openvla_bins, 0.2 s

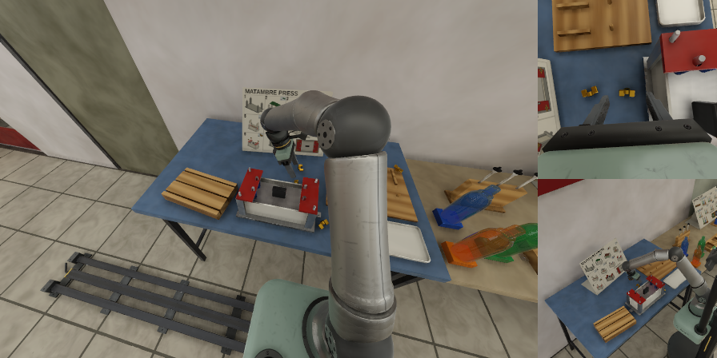R 102 -43 728, 41 68 61, -23 72 -65, 66. Base. Head 12 50. Camera 1449, 0 -65 -76

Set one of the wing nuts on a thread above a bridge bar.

129 137 140 131 146 139 153 128 128 128 128 128
